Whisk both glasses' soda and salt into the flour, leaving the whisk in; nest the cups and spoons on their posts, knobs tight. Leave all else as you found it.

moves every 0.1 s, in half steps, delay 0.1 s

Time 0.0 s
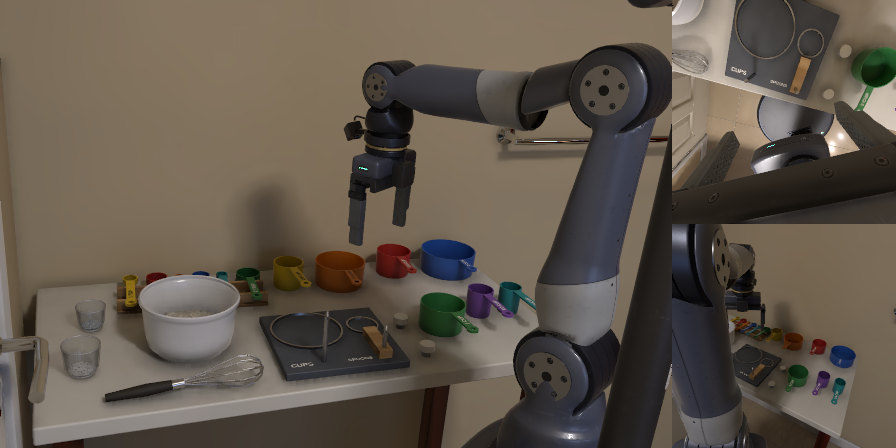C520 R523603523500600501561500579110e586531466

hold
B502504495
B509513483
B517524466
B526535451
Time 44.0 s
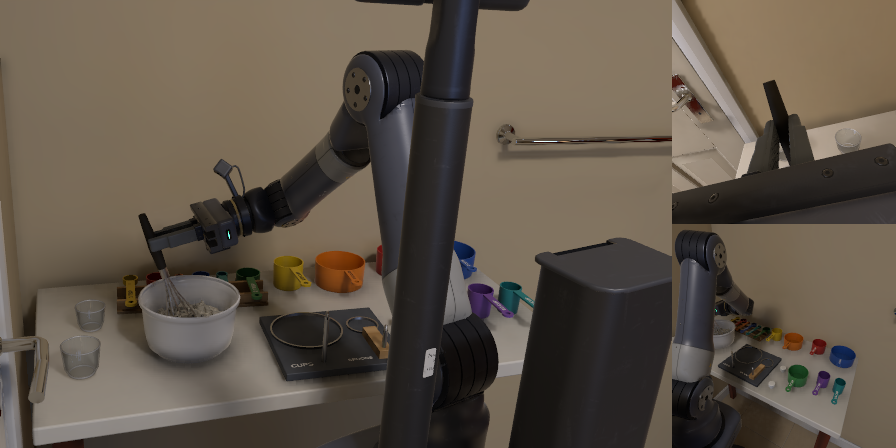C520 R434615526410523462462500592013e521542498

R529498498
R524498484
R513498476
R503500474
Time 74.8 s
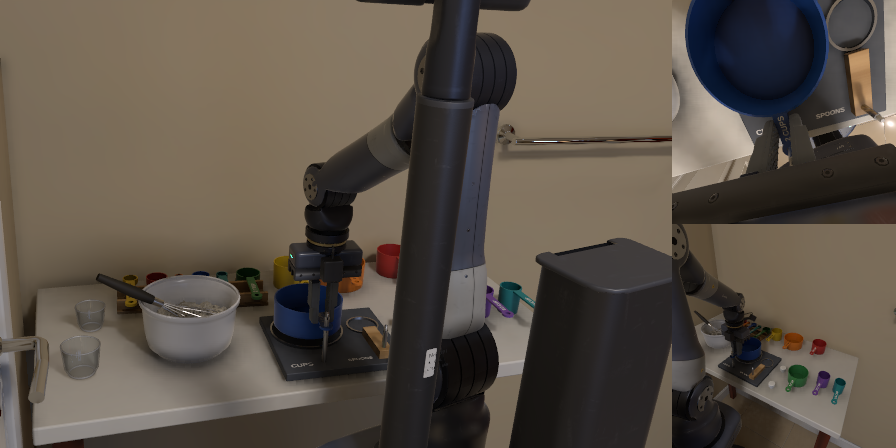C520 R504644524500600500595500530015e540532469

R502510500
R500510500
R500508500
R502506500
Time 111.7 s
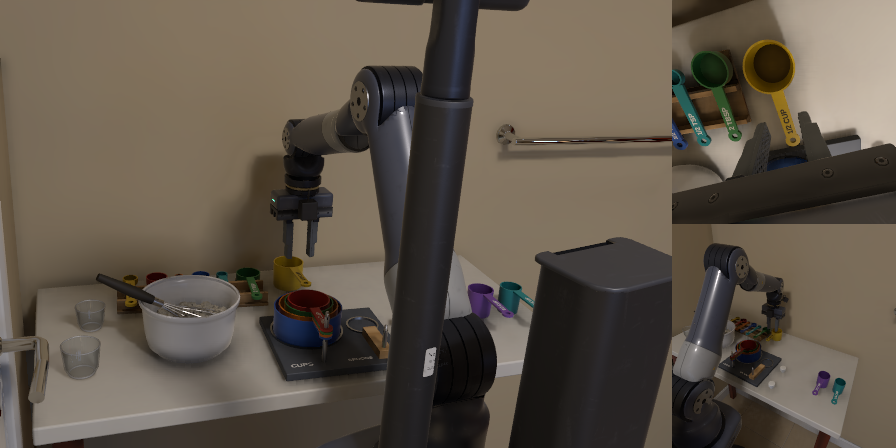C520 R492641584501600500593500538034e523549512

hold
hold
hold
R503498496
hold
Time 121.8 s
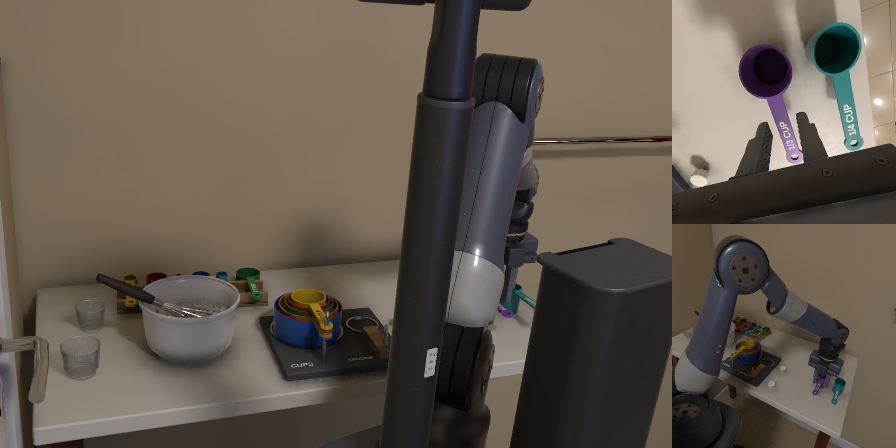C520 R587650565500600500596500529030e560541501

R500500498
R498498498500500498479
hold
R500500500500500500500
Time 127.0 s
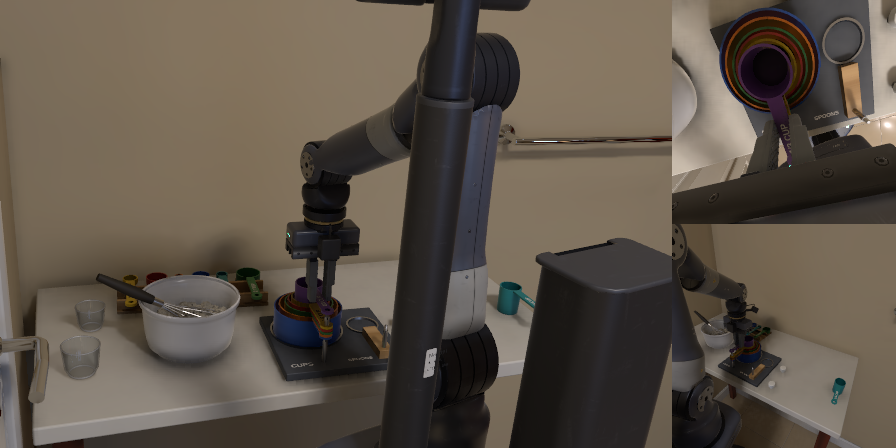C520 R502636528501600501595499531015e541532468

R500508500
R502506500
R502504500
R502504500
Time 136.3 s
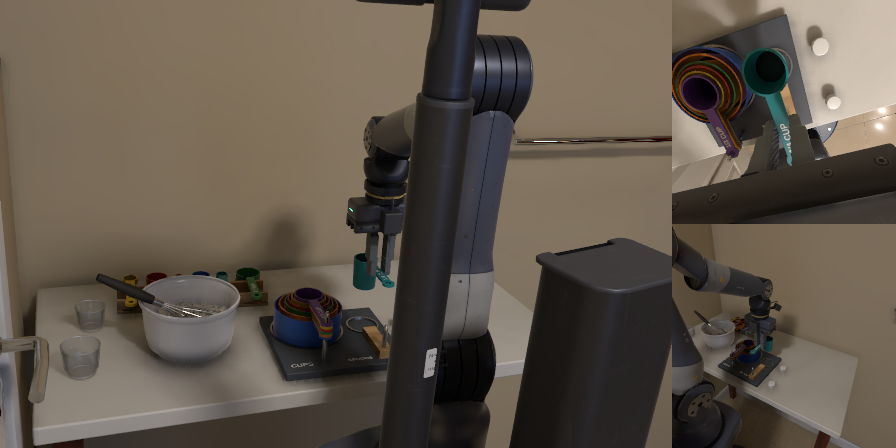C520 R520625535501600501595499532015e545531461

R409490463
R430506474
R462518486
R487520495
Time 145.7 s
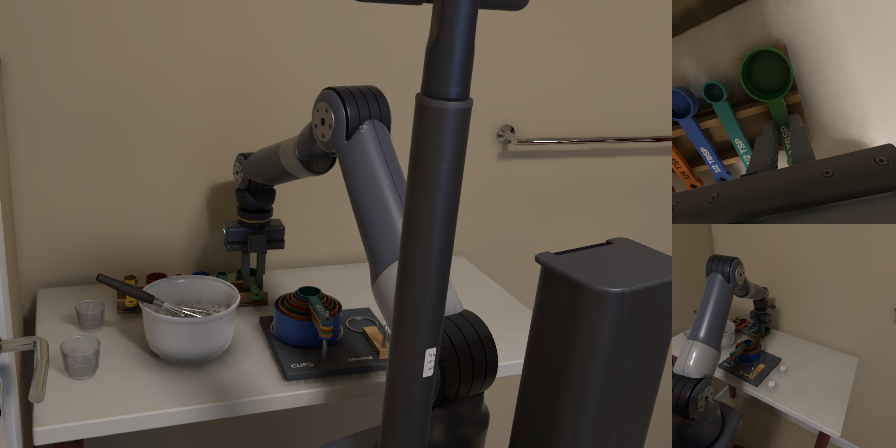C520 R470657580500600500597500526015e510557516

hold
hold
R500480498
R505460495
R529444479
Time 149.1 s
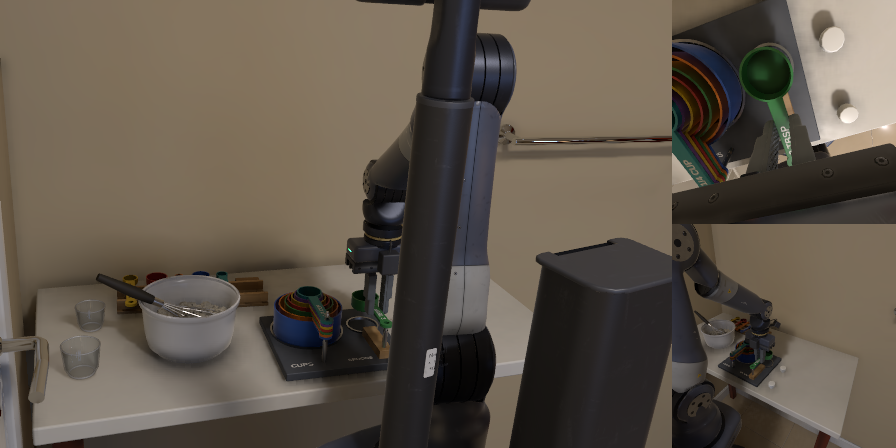C520 R527645537500600500595500530015e542532473

R500506500
R500506498
R500506498
R502504500
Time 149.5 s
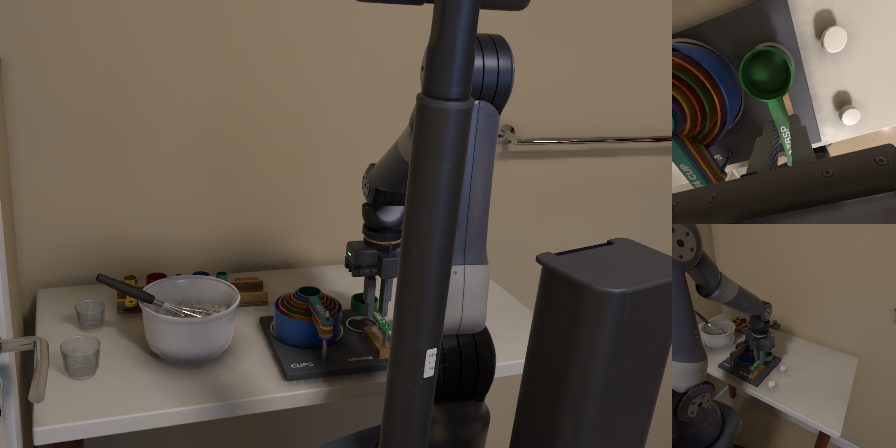C520 R527646537500600500595500530015e542532474

R502506500
R500508500
R500510500
R500510500
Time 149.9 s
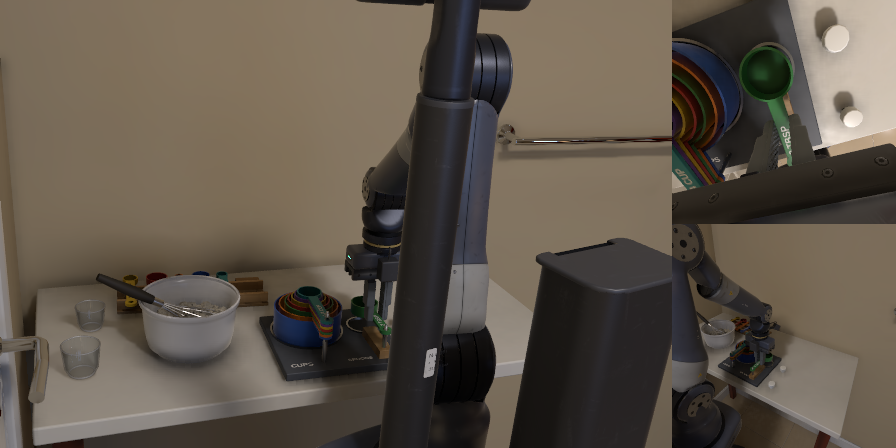C520 R527648537500600500595500530015e542532476

R500510500
R500510500
R502510500
R502512500
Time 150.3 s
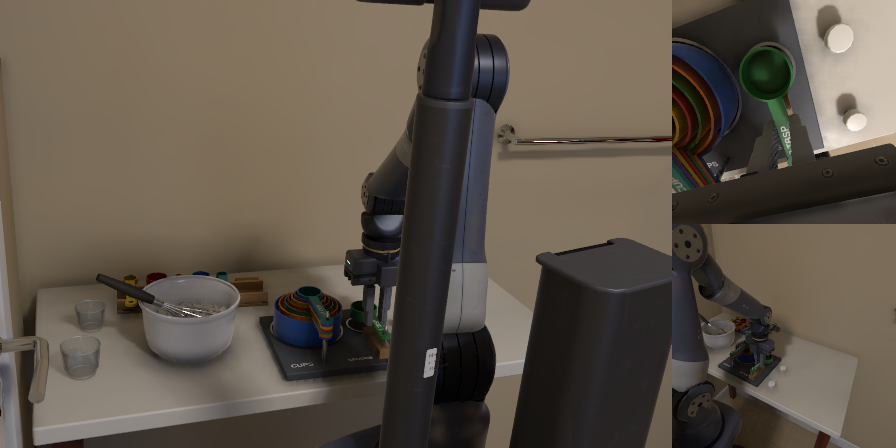C520 R527651537500600500595500530015e541533478

R500512500
R500510500
R500510498
R500510498
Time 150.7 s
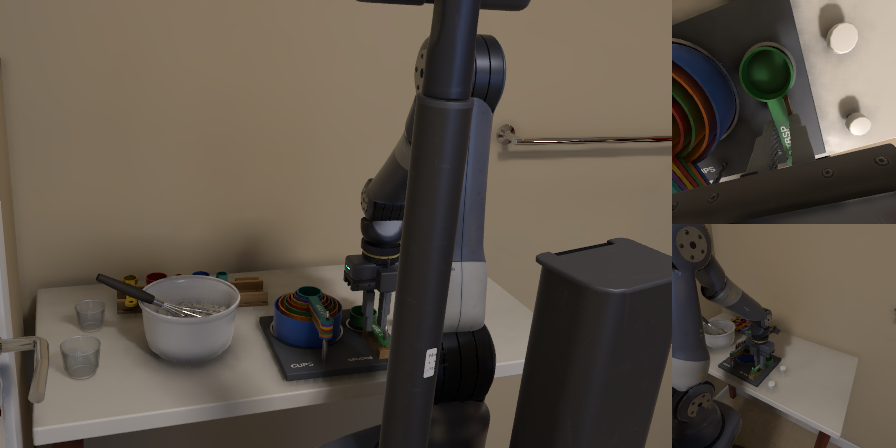C520 R527653537500600500595500530015e541533479

R500506500
hold
hold
hold
R502500500500500500510
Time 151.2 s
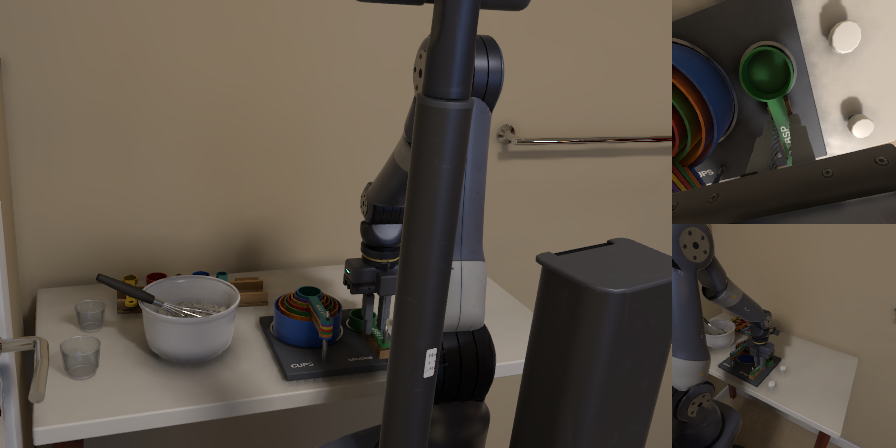C520 R527654537500600500595500530015e541533480

R502500500500500500509
hold
hold
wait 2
R500488500
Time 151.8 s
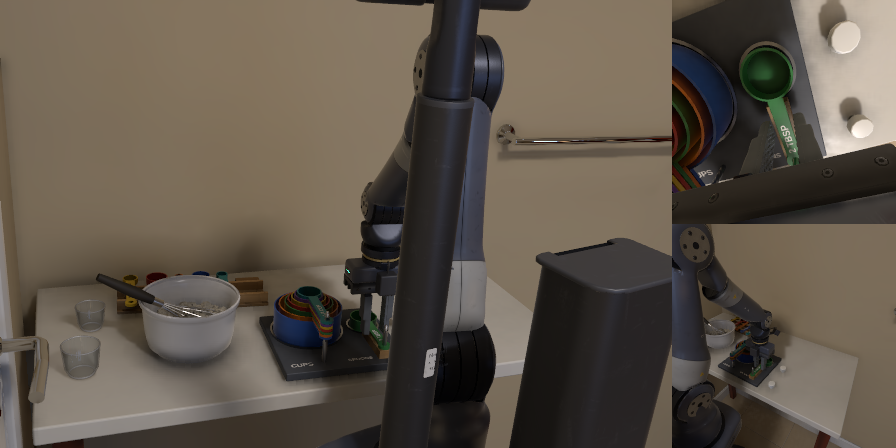C520 R528654537500600500595500530024e541533480

R496472499500500500510
R478448506
R456432514
R430432525
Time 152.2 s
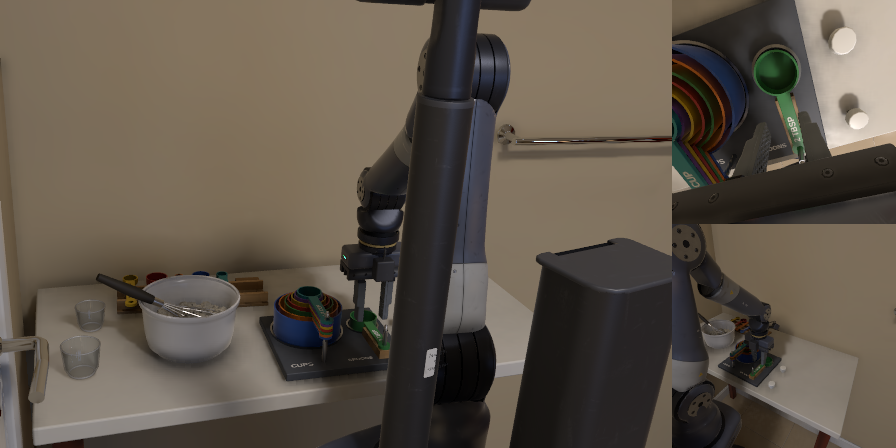C520 R523644538500600500595500530034e541532474

R406444530500502500500
R389466535
R382488537
R382502539
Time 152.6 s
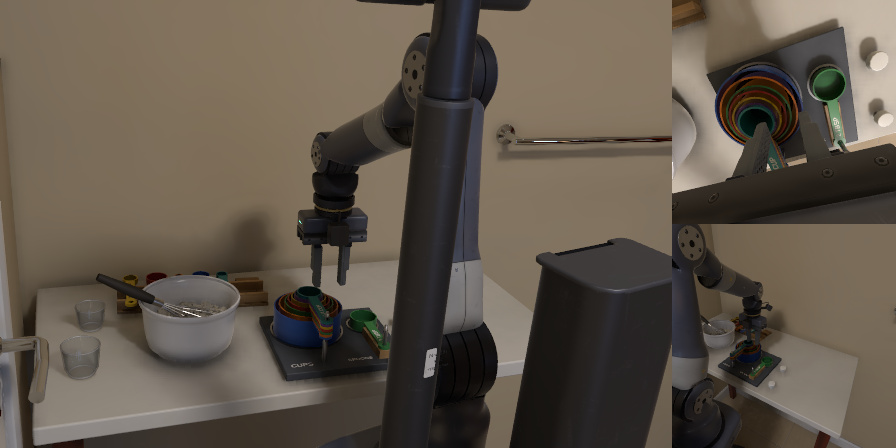C520 R500636545501600500596499529034e535534481

R382508539500502502500
R382514537
R382520537
R382522537502502500500
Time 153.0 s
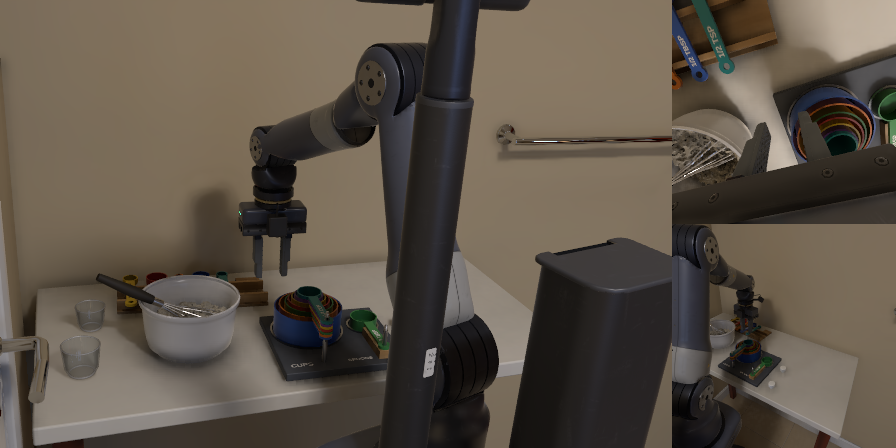C520 R474638553501600499596500529034e520540494

R382522537
R382522539
R384522540
R384520538500502502500
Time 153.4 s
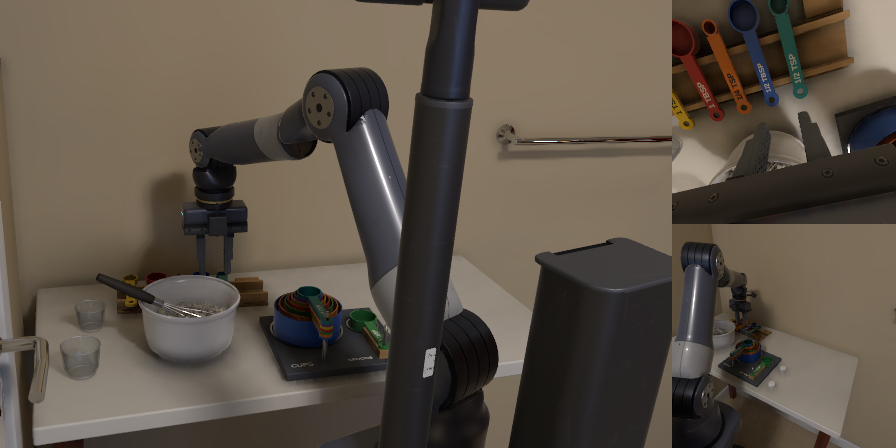C520 R448643561501600500596499528034e503553505

R389520537
R410516531
R436512522502500502500
R467504512
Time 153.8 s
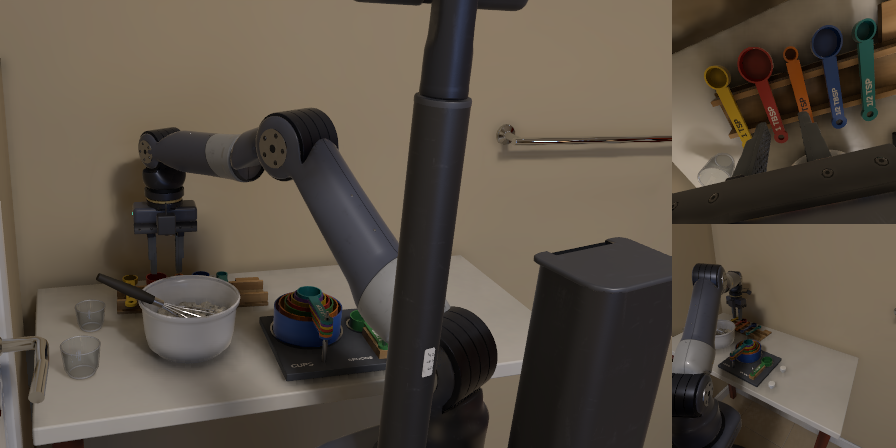C520 R429646567501600500596499527034e492566511

hold
hold
hold
R502500500
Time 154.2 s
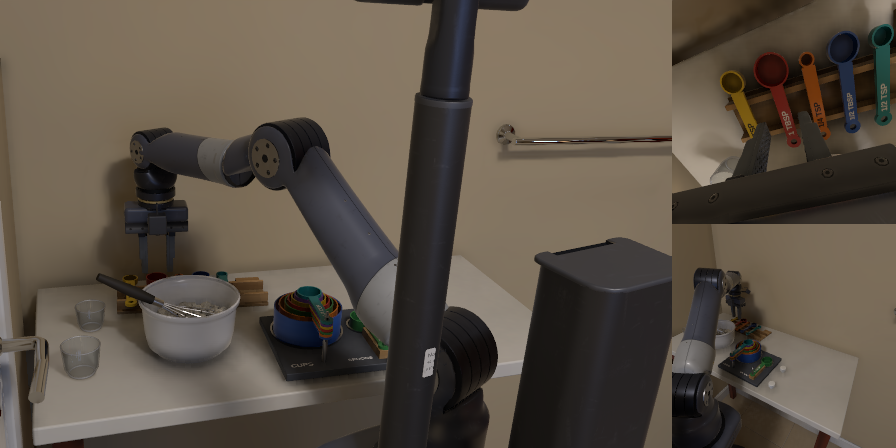C520 R426647568500600500596500527034e489570513

hold
hold
hold
hold
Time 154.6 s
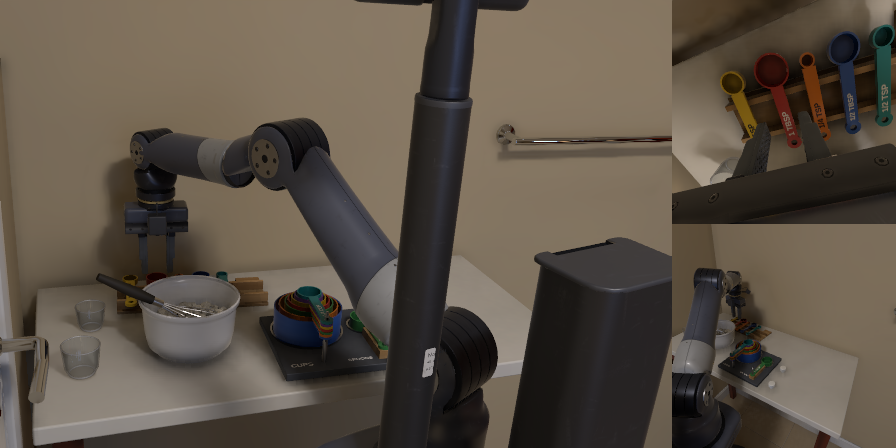C520 R426647568500600500596500527034e489571513

hold
hold
hold
hold
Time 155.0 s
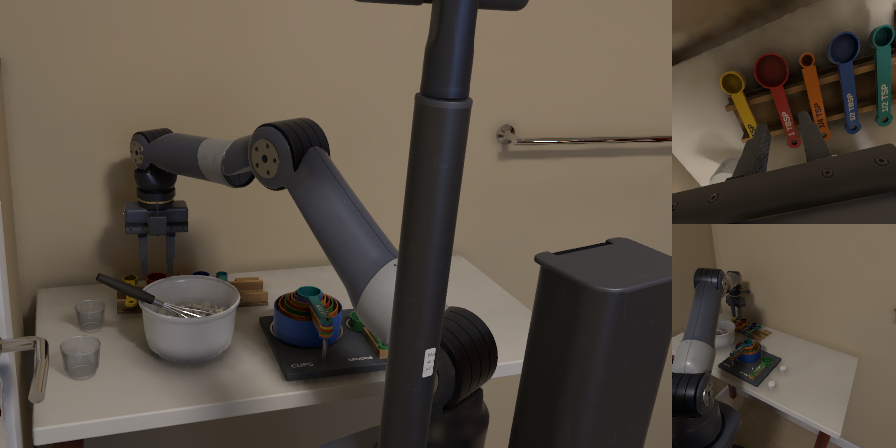C520 R426647568500600500596500527034e489571513

R503522496500502500496
R503546496
R503548496
R504534499
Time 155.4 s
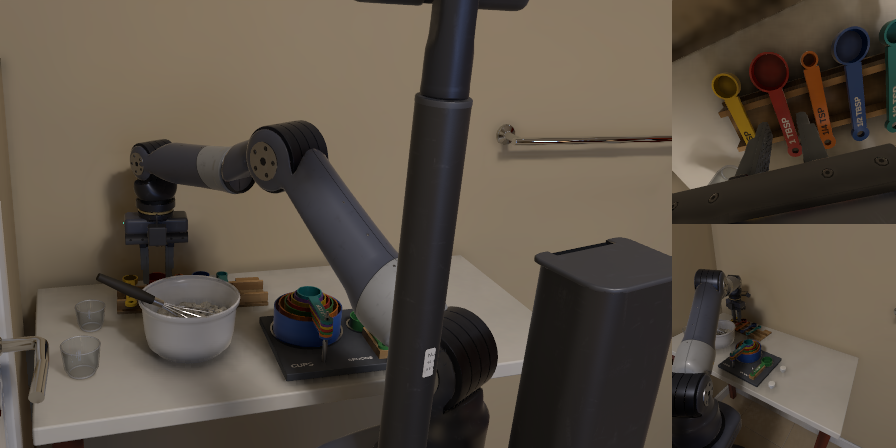C520 R426655567500600500597500526030e488572513

R502516498
hold
R502498498
R502496500500500500479
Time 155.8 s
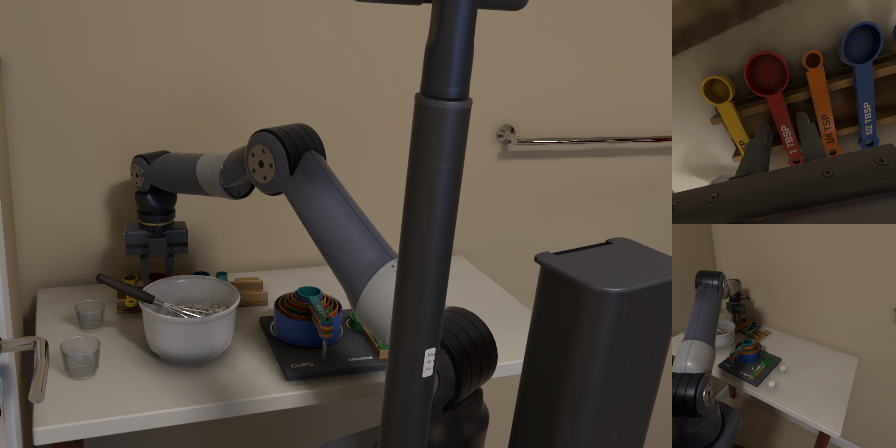C520 R426657567500600500597500526030e487573513

R502498500
hold
hold
hold
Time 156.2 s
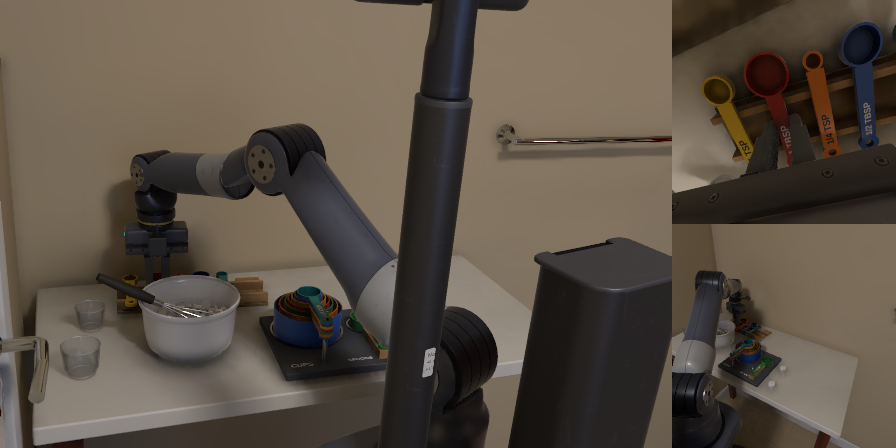C520 R426657568500600500597500526015e487573514

hold
R502498498500500502494
hold
R502498498500500500500
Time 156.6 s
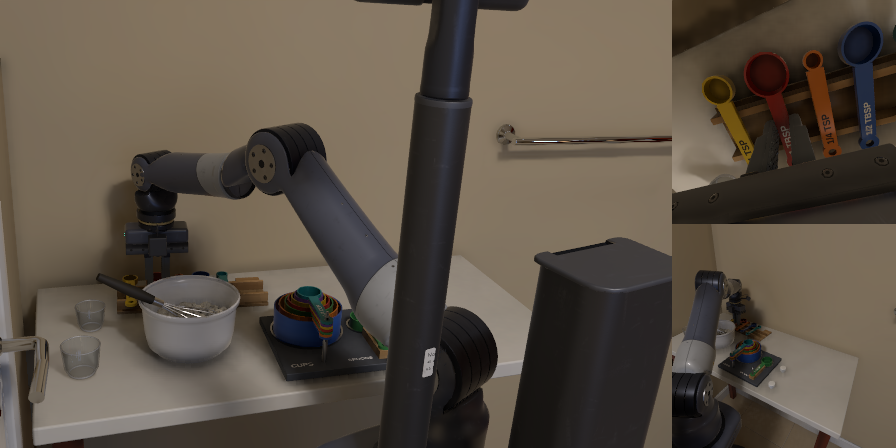C520 R426657567500600500597500526015e488573514

hold
R502498500
hold
hold
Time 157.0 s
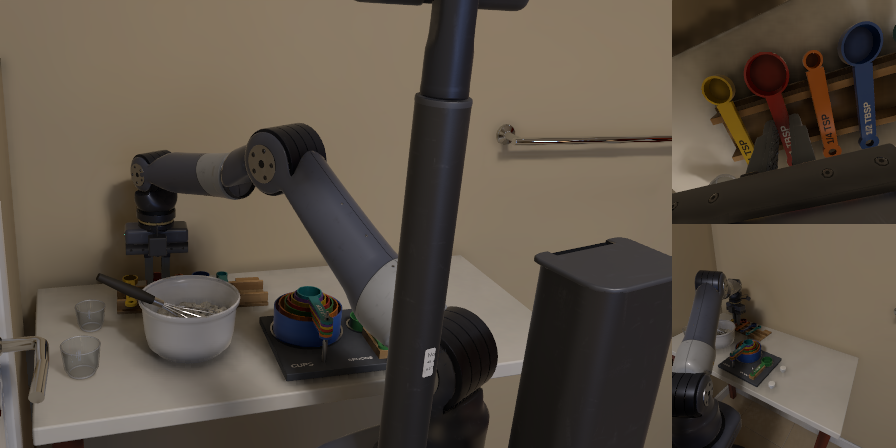C520 R426657567500600500597500526015e487573514

hold
hold
hold
R505496497
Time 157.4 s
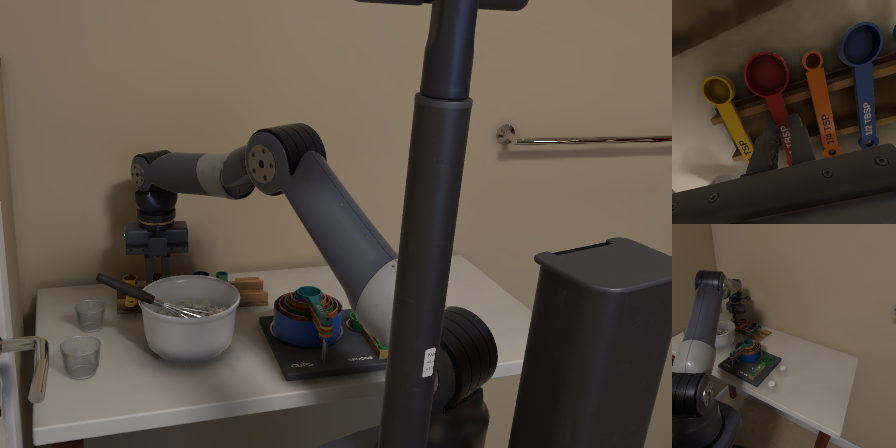C520 R426657568500600500597500526015e487573514

hold
hold
R502498500
hold
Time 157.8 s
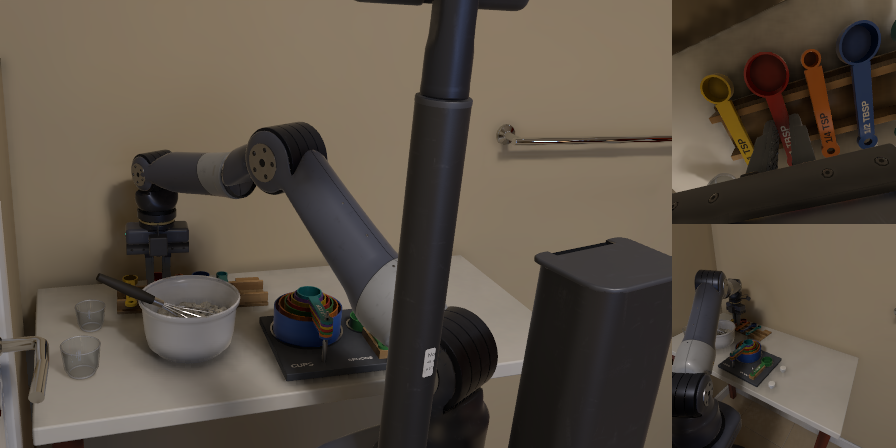C520 R427657567500600500597500526015e488572513

hold
hold
hold
hold
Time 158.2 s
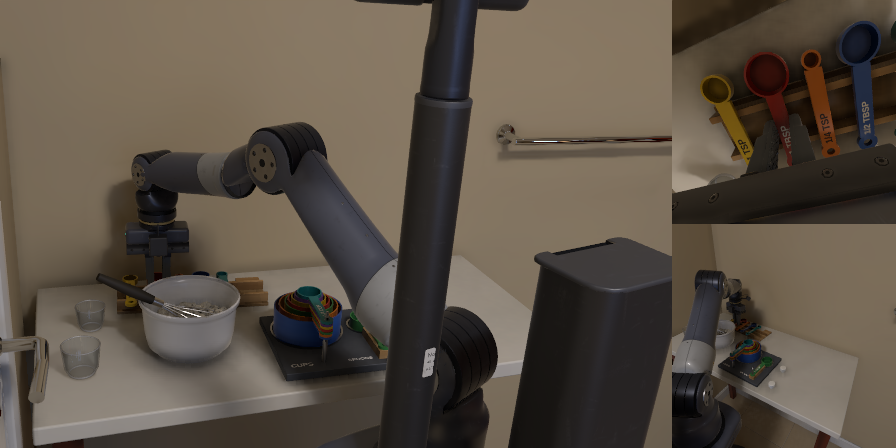C520 R427657567500600500597500526015e488572513

R502482498
R504464499
R520436494
R539418488
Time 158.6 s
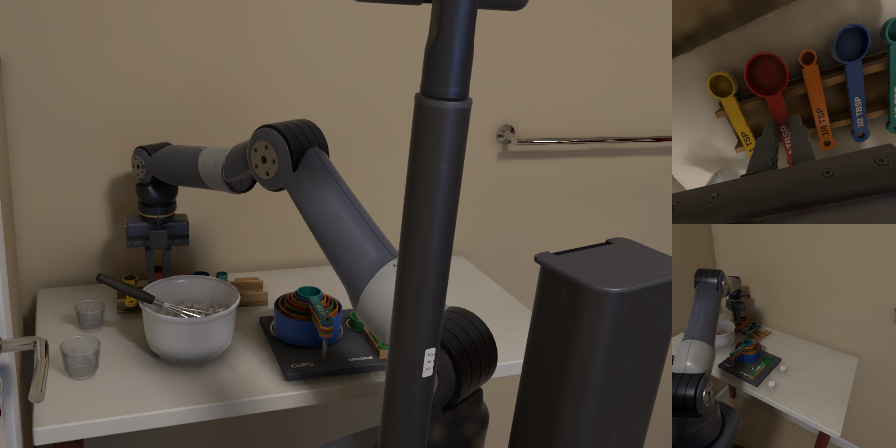C520 R427652567500600500597500526015e488571513

R565412481
R587426475
R607456467500498500500
R618486463
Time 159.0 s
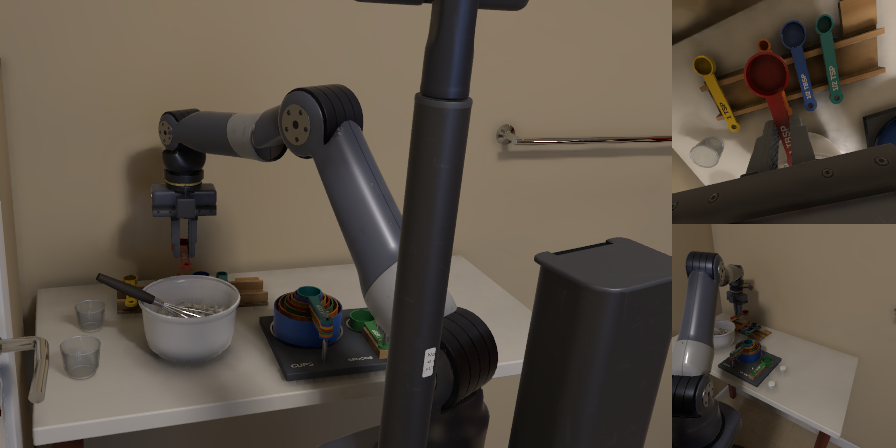C520 R445635562499600500596500527015e504552504

R624498460
R626498460
R624498462500498498500
R624500462
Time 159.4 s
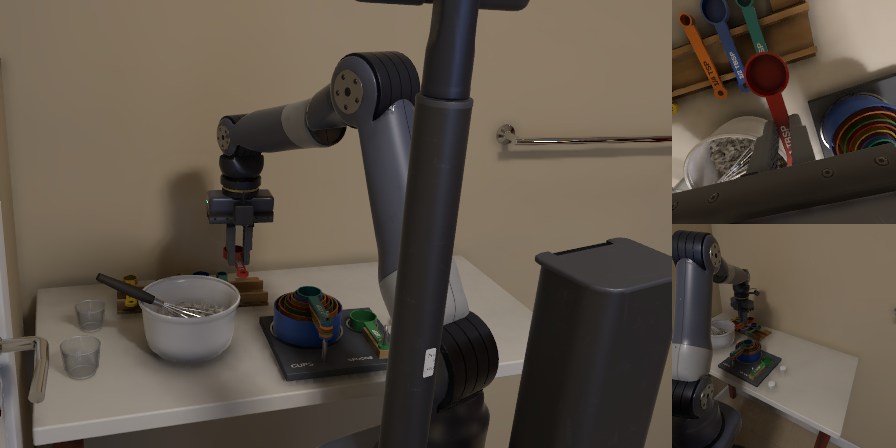C520 R472634554499600501596500527015e521540493

R622500461498498500500
R622498462
R622500463
R624502462500498498500
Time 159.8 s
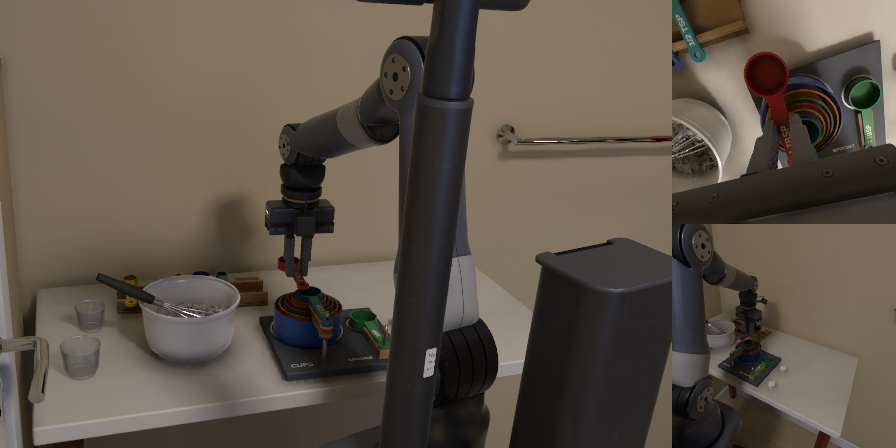C520 R498634546499600500596501528015e535534481

R622508463
R617516465
R598526471
R572532478
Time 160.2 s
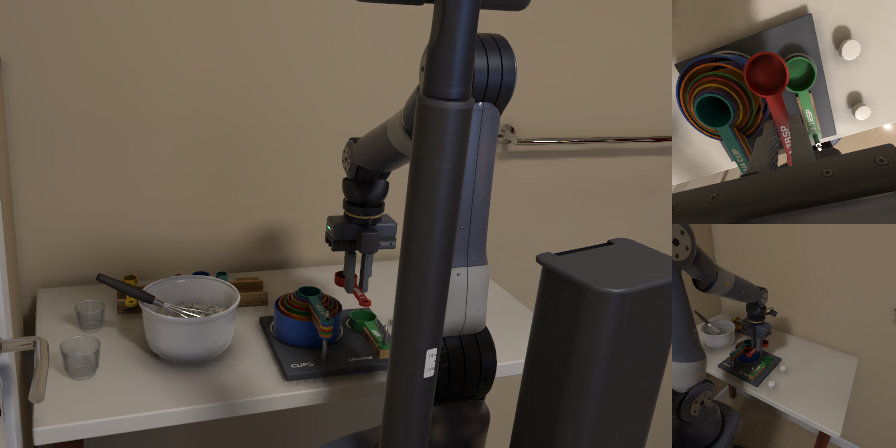C520 R523638538499600500596500529015e543532470

R539532490
R513524498
R502512500500498500500
R500504500
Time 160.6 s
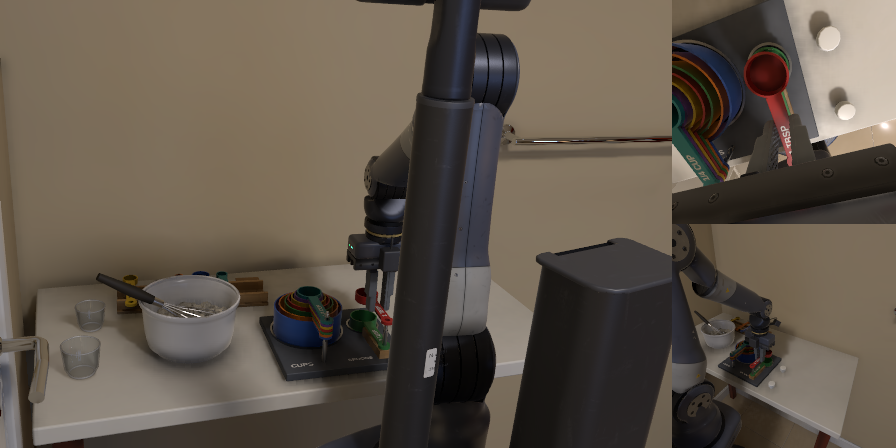C520 R528643537500600500596500529015e543532471

R500500500500500500500
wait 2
R500500502
R499502504500498500500
R500506502
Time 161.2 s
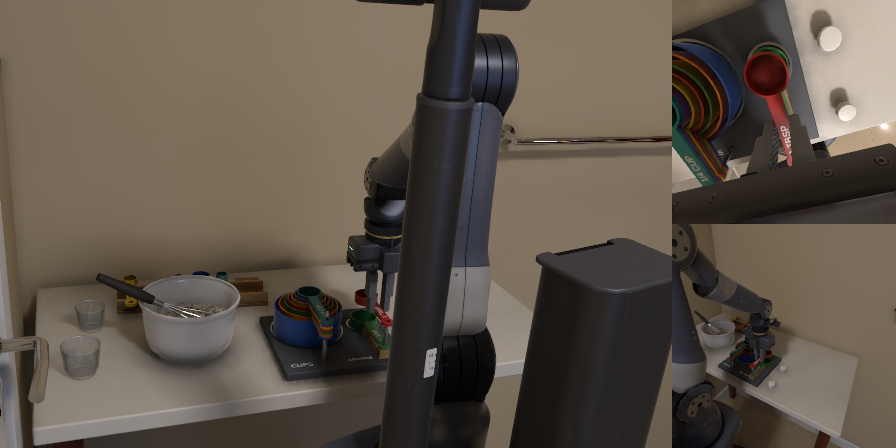C520 R528643537500600500595500530015e543532472

R500508500
R500508500
R500506500
R500506500
